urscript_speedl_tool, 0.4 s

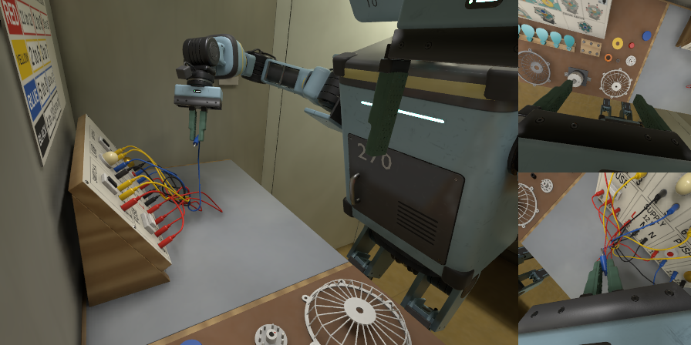R -142 207 666, 0 93 -37, -100 1 1, 10. L 147 71 195, 0 100 0, -48 0 88, 110. Base. Camera 441, 3 41 91, 100 -7 0

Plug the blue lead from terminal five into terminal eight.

speedl(in_tool([-0.055, 0.245, -0.064, -0.34, -0.25, 1.11]), a=5) # right
rq_move(255) # right
speedl(in_tool([0.000, 0.000, 0.000, 0.00, 0.00, 0.00]), a=5) # left
rq_move(0) # left
set_base([0.000, 0.000, 0.000])
